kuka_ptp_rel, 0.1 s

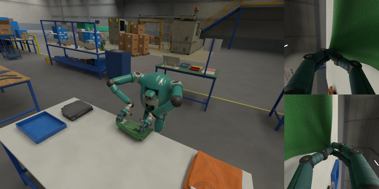R joints 96 46 -119 124 -7 -90 131, 527 -129 103, 95 5 -30, 30 2 95, 0, tips 0 -6 141, 12 7 145, -12 8 146. L joints 101 43 -125 120 -4 -87 137, 548 125 103, 96 -5 -29, -29 2 -96, 0, tips 0 2 141, 12 0 142, -12 -10 147. Torso joints 469. Base. Camera 1311 557 909, -78 -44 -45, -51 86 5

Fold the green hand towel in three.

R: PTP_REL {A1 -0.02, A2 -0.04, A3 0.05, A4 -0.62, A5 0.16, A6 0.70, A7 0.05}
L: PTP_REL {A1 -0.07, A2 -0.07, A3 0.04, A4 -0.65, A5 0.12, A6 0.70, A7 0.03}
SET_base({forward -22.2, left 0.0, turn_left 0.00})
